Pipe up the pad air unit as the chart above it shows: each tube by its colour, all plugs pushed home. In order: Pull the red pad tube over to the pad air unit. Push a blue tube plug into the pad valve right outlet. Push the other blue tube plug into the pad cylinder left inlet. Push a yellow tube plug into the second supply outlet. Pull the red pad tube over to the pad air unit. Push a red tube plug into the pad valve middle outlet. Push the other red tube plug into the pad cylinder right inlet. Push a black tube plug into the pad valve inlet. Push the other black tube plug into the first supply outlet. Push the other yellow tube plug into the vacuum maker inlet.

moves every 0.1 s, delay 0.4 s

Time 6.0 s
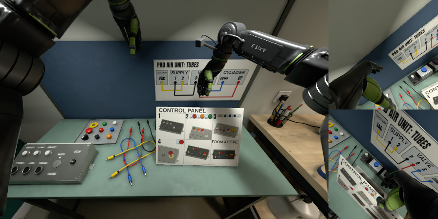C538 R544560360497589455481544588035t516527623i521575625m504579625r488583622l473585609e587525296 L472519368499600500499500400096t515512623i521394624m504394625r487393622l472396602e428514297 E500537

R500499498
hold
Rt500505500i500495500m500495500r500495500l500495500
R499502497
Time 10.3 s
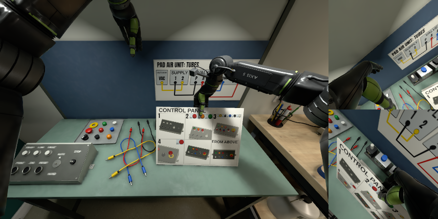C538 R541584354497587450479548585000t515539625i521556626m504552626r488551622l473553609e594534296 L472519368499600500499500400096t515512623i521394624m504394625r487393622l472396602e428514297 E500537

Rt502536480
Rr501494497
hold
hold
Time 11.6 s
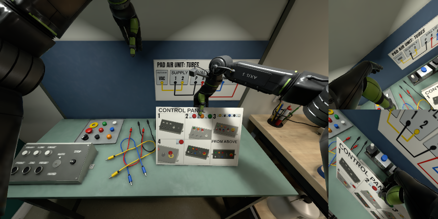C538 R541584354498587450479548585000t516542624i520555625m501551625r487548622l473550609e594534296 L472519368499600500499500400096t515512623i521394624m504394625r487393622l472396602e428514297 E500537

R498487481508500499500
R498485479508501499500i498478489m504487492
R498484480508501499500
R499483481508500500500
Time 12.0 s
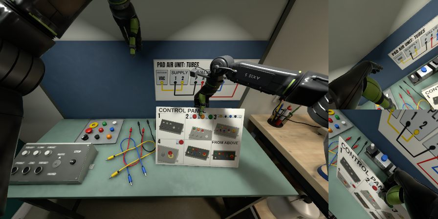C538 R541583352498588452478546586000t516542624i520555625m501551625r487548621l473550609e596533294 L472519368499600500499500400096t515512623i521394624m504394625r487393622l472396602e428514297 E500537

R498481482507500500500
R498481481507500499500
R499483479506500499500t500535480
R499487475504499500500e510494486
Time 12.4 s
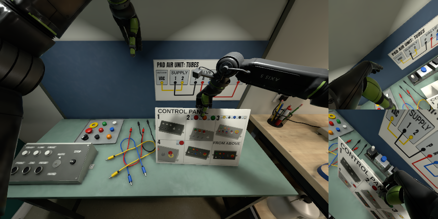C538 R541578345499593464479535591000t516542624i521555625m502551625r487547621l473550609e603530287 L472519368499600500499500400096t515512623i521394624m504394625r487393622l472396602e428514297 E500537

R498490472502499500500e510495486
R498494467501499500500e510498486
R498497463t499535480m503487492r501498499e511500485
R498498462e510500486
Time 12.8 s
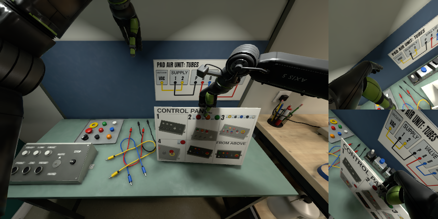C538 R541571337499597474480525595000t516542624i521555625m502550625r488547621l473550609e608528281 L472519368499600500499500400096t515512623i521394624m504394625r487393622l472396602e428514297 E500537

R498498462499499500500e509500486
R498499464t498534480m501488493
R498500467500499499500
R499503474500499499500m500489494r500498499
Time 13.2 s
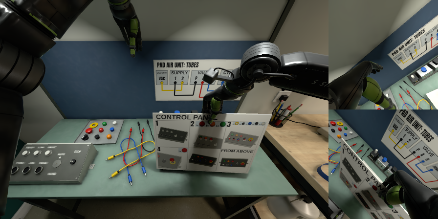C538 R540569323499597477478522595000t516542624i521555625m503550625r488547621l473550609e613526274 L472519368499600500499500400096t515512623i521394624m504394625r487393622l472396602e428514297 E500537

R499506483499499500500m496491496
R498506492
R499505497m497490494
R499502499t499534481m500487493r501496498
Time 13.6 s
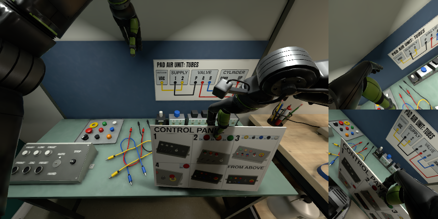C537 R540570308500597477477522595000t517542624i521555625m509551625r488547621l473550609e617527268 L472519368499600500499500400096t515512623i521394624m504394625r487393622l472396602e428514297 E500537

hold
hold
hold
R499500502499500500500
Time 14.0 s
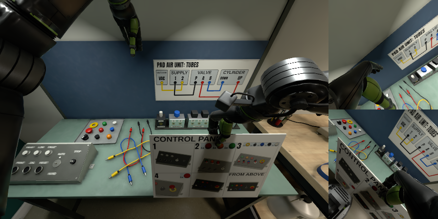C537 R540573304500597476476523594000t515542624i521555625m504552626r487548622l473550609e618528267 L472519368499600500499500400096t515512623i521394624m504394625r487393622l472396602e428514297 E500537

R499503506498500500500
R499506510496500500500
R499508514495500500500
R499509517493500500500e493500512
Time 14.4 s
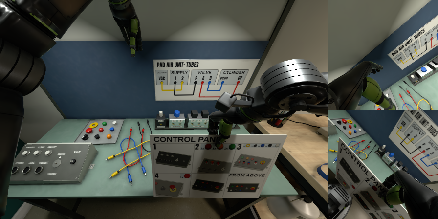C537 R540573304500597476476523594000t516542624i521555625m505551625r488548621l473550609e618528267 L472519368499600500499500400096t515512623i521394624m504394625r487393622l472396602e428514297 E500537

R499508518492500500500
R499508519492500500500
R499508518492500500500
R499508518492500500500
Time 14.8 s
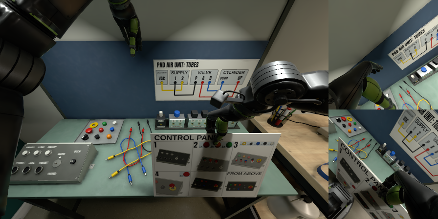C537 R540576308500596471476528593000t516542624i521555625m505551625r488548621l473550609e617529270 L472519368499600500499500400096t515512623i521394624m504394625r487393622l472396602e428514297 E500537

R499507516493500500500
R500505512495500500500
R499503507496500500500
R499501502t498534481m500487492r500497499
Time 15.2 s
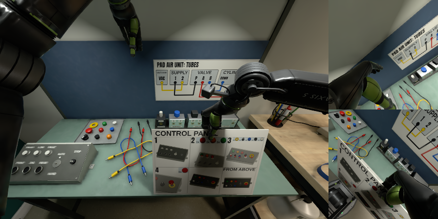C538 R540580316499591459476540589000t516542624i521555625m505551626r488548621l473550609e613530276 L472519368499600500499500400096t515512623i521394624m504394625r487393622l472396602e428514297 E500537

hold
Rm499488493
Rm496489494r501499499
Rt498527487i499484493m498491496r501499500
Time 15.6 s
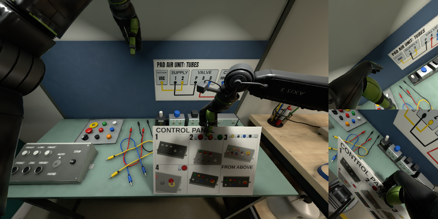C538 R540583322499587451476548585000t516542624i521555625m505551625r488548621l473550609e610532281 L472519368499600500499500400096t515512623i521394624m504394625r487393622l472396602e428514297 E500537

Rt500509497i500494498m503497499r500499500
R499499499t501499500i500501500m505501500r499500500l500501500
Rt500497500i499503500m503503500r499503500l500504500
Rt499495500i500505500m503505500r500505499l499505500
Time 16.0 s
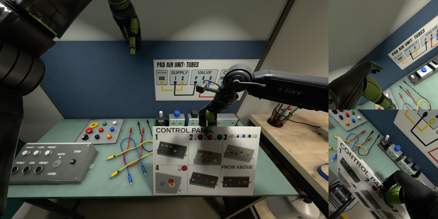C538 R540584322499587451476548584000t515542624i521555625m504551625r487548622l473550609e610532281 L472519368499600500499500400096t515512623i521394624m504394625r487393622l472396602e428514297 E500537

Rt499482499i500518499m501515499r499521500l500521500
Rt499477499i500523499m500520499r500522500l499522501
Rt499483500i500516500m498517500l501520500
Ri499506500m498509500r501511500l501510499
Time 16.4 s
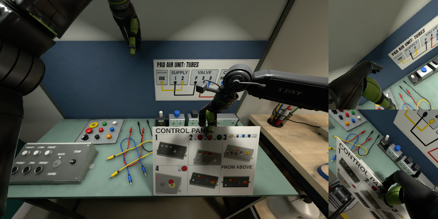C538 R540584322499587451476548585001t517539624i521557625m508553626r487549622l473551609e610532281 L472519368499600500499500400096t515512623i521394624m504394625r487393622l472396602e428514297 E500537

Rm497504500r501507500l501506499
Ri499499500m497502500
hold
hold
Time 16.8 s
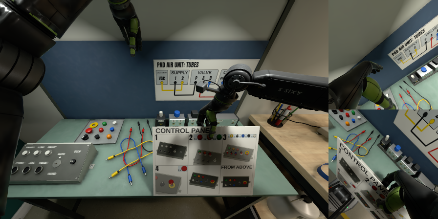C538 R540584322499587451476548584041t515519624i522577625m508573625r487570622l472574610e610532282 L472519368499600500499500400096t515512623i521394624m504394625r487393622l472396602e428514297 E500537

hold
hold
hold
R500498500
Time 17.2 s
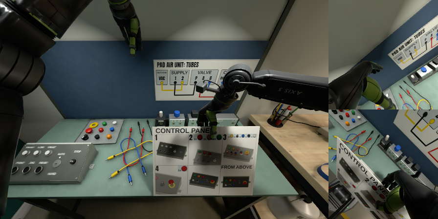C538 R540584322499587450476548584045t515517624i521577625m504577625r487577622l473580609e610532282 L472519368499600500499500400096t515512623i521394624m504394625r487393622l472396602e428514297 E500537

R500493502
R499487505
R499478509
R499471512e489487505
R499467512e488485504
R499467509e489487504
R499474504e492490502
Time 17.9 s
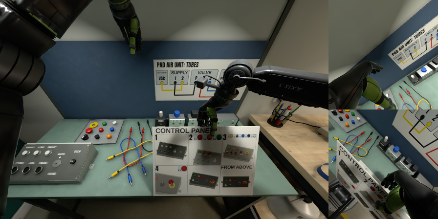C538 R540580324499587450476548584045t515517624i521577625m504577625r487577622l473580609e609531282 L472519368499600500499500400096t515512623i521394624m504394625r487393622l472396602e428514297 E500537

R499482501
R499491500
hold
R500499499
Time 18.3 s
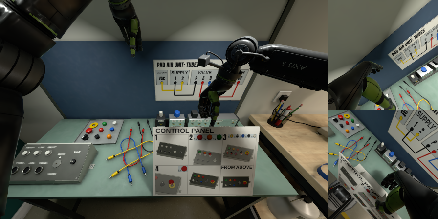C538 R540566329499587451476548585045t515517624i521577625m504577625r487577622l473580609e605526283 L472519368499600500499500400096t515512623i521394624m504394625r487393622l472396602e428514297 E500537

hold
hold
hold
Lm500501500
Li498500500m500515500r500508501l500501501
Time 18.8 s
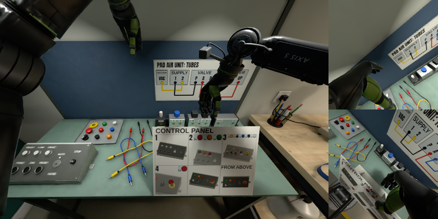C538 R540563330499587450476548584045t515517624i521577625m504577625r487577622l473580609e603523283 L472519368499600500499500400096t515512623i521394624m504394625r487393622l472396602e428514297 E500537

Li496500500m500547485r500538496l502520507
Li495500500m501555465r502563471l505552498
Lm502542453r502554450l507562471
Li498500500m502518464r502527451l505541452
Lr501505473
Ll500500485
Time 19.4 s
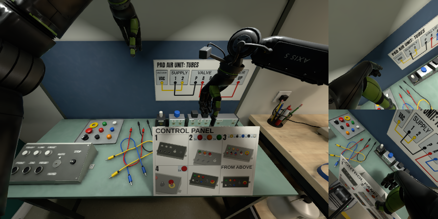C538 R540563330499587451476548584045t515517624i521577625m504577625r487577622l473580609e603524283 L472519368499600500499500400086t515512623i518395624m504427619r487419621l473408607e428514297 E500537

Lr500499497l501500498
L498503498500501500500t500489501i500511501l501500497
L495511496500503499500
L490524495500506498500t500487501i500513500
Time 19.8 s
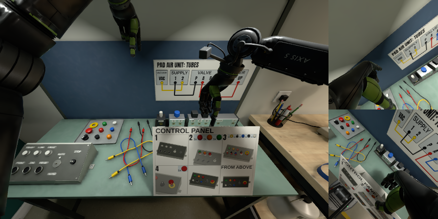C538 R540563330499587451476548584045t515517624i521577625m504577625r487577622l473580609e603524283 L472519368499600500499500400072t515512623i516395624m506457575r490460568l478461563e428514297 E500537

L484537494500509498500t500490497i499513489
L481546493499512497500t500488490i500514484
L480551492499513497500t501487483i501511484e457537496
L481553491499513497500i502510492e460537492
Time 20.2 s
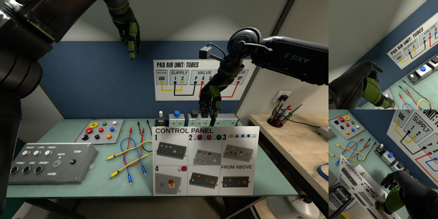C538 R540563330499587451476548584045t515517624i521577625m504577625r487577622l473580609e603524283 L471523367500600500496500400056t515502624i516405625m506457575r490459566l479461560e425515298 E500537

L483554491499514497500t501490491i502510498e465538491
L486553493499514497500t500490497i501510500e472537491
L489554495499513497500t500490499i500505500e477536491
R500499499 L492556497498513497500t500496499i500502499e482534491
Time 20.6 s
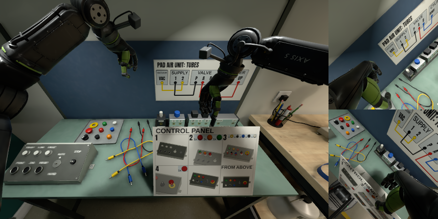C538 R540563330499587450476548584045t515517624i521577625m504577625r487577622l473580609e604524283 L464544364504600499478500403032t516486612i516423609m506457575r490459566l479461560e407530297 E500537

L494556497498514497500t500495498i501507497m500500498r500500498l500500498e486530491
L494556497498513497500t500501500i500502500m500499500r501500500l499500500
L494555497499513497500t501498501r500500501l500500501
L495556497499513497500t501498500i500502500m500500501r500500501l500500501
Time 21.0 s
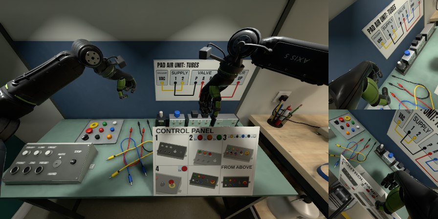C538 R540564330499587451476548584045t515517624i521577625m504577625r487577622l473580609e604524283 L458569362508600497458500409016t516475607i517433608m506457575r490459566l479461560e393547293 E500537

L494557497498513498500t501490497i502510496m500500497r500500497l501499498
L495556497498513498500t500499500i500499500m500501500r500501500l501500500
L495556498498514498500m500500501r500500501
L496554498498513498500e509522503
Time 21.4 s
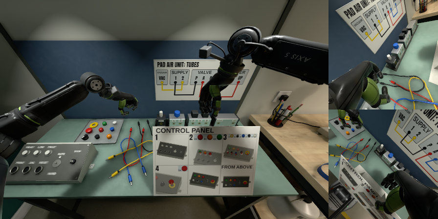C538 R540563330499587451476548584045t515517624i521577625m504577625r487577622l473580609e604523283 L456594361511599492440500420013t517473607i518435608m506456574r490460566l478461560e388559289 E500537

L496551498498511498500
L497543498499508499500
L499531497
L500516498501501500500
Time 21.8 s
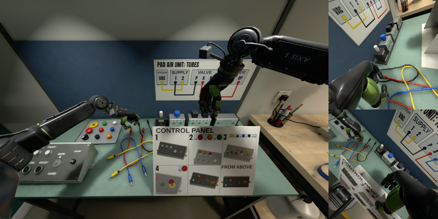C538 R540563330499587451476548584045t515517624i521577625m504577625r487577622l473580609e604523283 L453619360512598486425499434009t517471606i518436607m506457574r490460566l479461560e389572288 E500537

hold
hold
hold
hold
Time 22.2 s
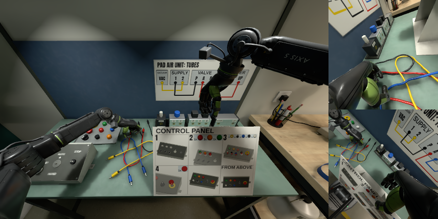C538 R540563330499587450476548584045t515517624i521577625m504577625r487577622l473580609e604524283 L453636359512598483419499441011t517471607i518435607m506457574r490460566l479461560e392580288 E500537

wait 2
L500498499
hold
L501498498
hold
L500499499
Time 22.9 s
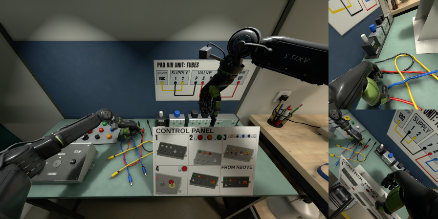C538 R540563330499587451476548584045t515517624i521577625m504577625r487577622l473580609e604524283 L452637359511598484419500441011t517471607i518435607m506457574r490460566l479461560e392581288 E500537

hold
L500500499500499500500
L500502498500498500500
L499504497500498500500
L499504497500497500500
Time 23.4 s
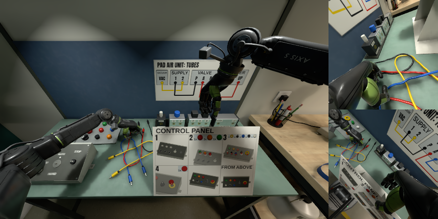C538 R540563330499587451476548584045t515517624i521577625m504577625r487577622l473580609e604524283 L452637359511598484419500441011t517471607i518435607m506457574r490460566l479461560e392581288 E500537

L500504497500497500500
L500504497500498500500
L500504498501498500500
L499505498501497500500
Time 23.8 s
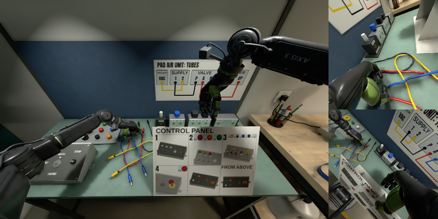C538 R540563330499587451476548584045t515517624i521577625m504577625r487577622l473580609e604524283 L452638359512598484420499439011t517471607i518435607m506457574r490460566l479461560e392581287 E500537

L499505498
L500504498500498500500
L500504498
L500505498
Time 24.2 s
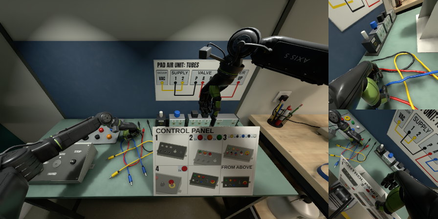C538 R540563330499587451476548584045t515517624i521577625m504577625r487577622l473580609e604524283 L452640358513598485423500436011t517471607i518435607m506457574r490460566l479461560e391582286 E500537

L500505499
L500504499
L500504499
L500505499
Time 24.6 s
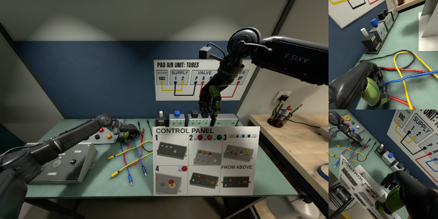C538 R540563330499587451476548584045t515517624i521577625m504577625r487577622l473580609e604524283 L452643358513598485425500434011t517471607i518435607m506457574r490460566l479461560e391583285 E500537

L500505499
L501505499
L501499499
hold
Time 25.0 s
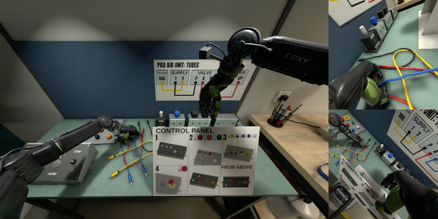C538 R540563330499587451476548584045t515517624i521577625m504577625r487577622l473580609e604524283 L452646358513598485425500434011t517471607i518435607m506457574r490460566l479461560e391584285 E500537

hold
L500499499
hold
hold
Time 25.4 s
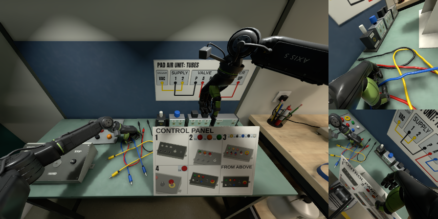C537 R540563330499587451476548585045t515517624i521577625m504577625r487577622l473580609e604524284 L451646358513598485425500434011t517472606i518435607m506457574r490460566l479461560e391585286 E500537

hold
hold
Lt500497500i500503501
Lt500495500i500504501
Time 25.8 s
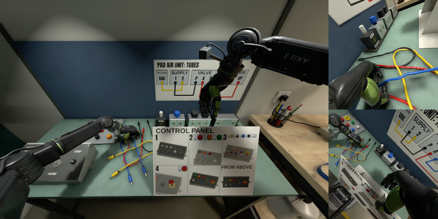C538 R540563330499587450476548584045t515517624i521577625m504577625r487577622l473580609e604524284 L451646358513598485425500434011t518472606i518435607m506457574r490460566l479461560e391585285 E500537

Li501505500
Li501506500
Li501506500
Lt499497500i500505500
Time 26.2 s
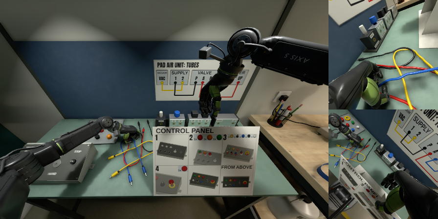C538 R540563330499587451476548584045t515517624i521577625m504577625r487577622l473580609e604524283 L451646358513598485425500434011t518471607i518435608m506457574r490460566l479461560e391585285 E500537

Lt499502500i500506500
L501499499i501505499
Li501505499
Li501505499
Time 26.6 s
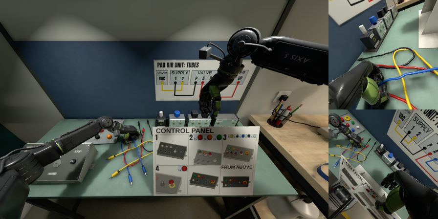C537 R540563330499587451476548584045t515517624i521577625m504577625r487577622l473580609e604524284 L451646358513598485425500434004t518468607i519442608m506457574r490460566l479461560e391585285 E500537

Lt500501500i500505499
Lt500498499i500501499
Lt501494498i501503497m500500498r500500498l500500498
L500500499t501490497i502506496m500500497r500500497l500500497
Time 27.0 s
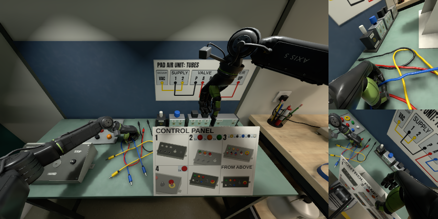C538 R540563330499587450476548584045t515517624i521577625m504577625r487577622l473580609e604524283 L452646358513598485425500434002t517469607i519448608m506457574r490460566l479461560e391585285 E500537

Lt500491497i501507496m500500497
Lt500492496i499508495m500500497r500500497l501500497
Lt500492496m500500497r500500497
Lm500500497l501499498
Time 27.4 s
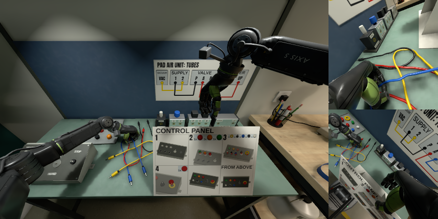C538 R540563330499587451476548584045t515517624i521577625m504577625r487577622l473580609e604524283 L452646358513598485425500434000t518468606i520450607m506457574r490460566l479461560e391585285 E500537

Li498508495m500500497r500500497l500500498
Lm500500497l500500498
L501500499m500500497r500499497l500500498
Li500509494m500500497l500499498
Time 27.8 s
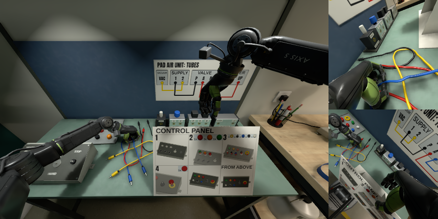C538 R540563330499587451476548584045t515517624i521577625m504577625r487577622l473580609e604524283 L452646358513598485425500434000t518466606i523450608m506456570r490460562l479461556e391585285 E500537

Lm500500497r500499498
Lm500499498r499499498l500499499
Ll500499499
Lm500499499r500499499
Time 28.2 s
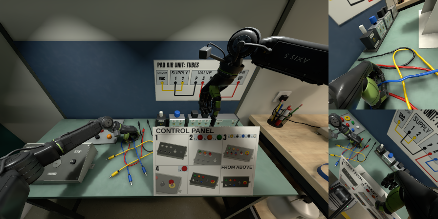C538 R540563330499587451476548584045t515517624i521577625m504577625r487577622l473580609e604524283 L452646358513598485425500434000t518465606i520449608m506456566r490460559l479461553e391585285 E500537

Lr500498499l500499499
L500499499
hold
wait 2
L500500499
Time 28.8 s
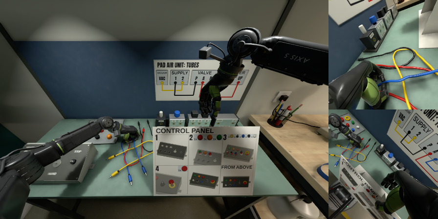C537 R540563330499587451476548584045t515517624i521577625m504577625r487577622l473580609e604524284 L452646358513598485425500434000t518465606i520449608m506455563r490458556l478459551e391585285 E500537

hold
hold
L501496500
L503492500
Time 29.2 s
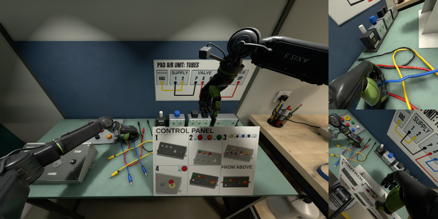C538 R540563330499587451476548584045t515517624i521577625m504577625r487577622l473580609e604524283 L452646358513598485425500434000t518465606i520449608m506455563r490457556l478458551e391585285 E500537

L508487500
L513483501500499499500
L520483501500498500500
L525484501500497500500
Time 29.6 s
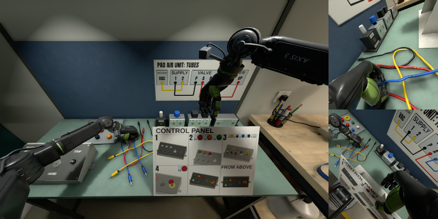C537 R540563330499587451476548584045t515517624i521577625m504577625r487577622l473580609e604524284 L452646358513598485425500434000t518465606i520449608m506455563r490457556l478458551e391585285 E500537

L525483500500497500500
L523479498500496500500
L515472494500492500500
L507465491500489500500
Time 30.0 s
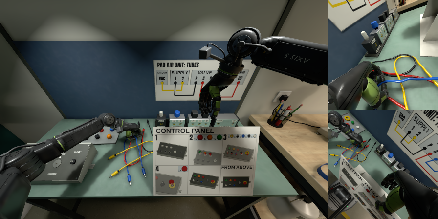C538 R540563330499587450476548584045t515517624i521577625m504577625r487577622l473580609e604524283 L457640359513598485426500433000t518465606i520449608m506455563r490457556l478458551e392583287 E500537

L501459488500487500500e487477496
L498456486500486500500e486477494
L497454485500486500500
L497454485500486500500
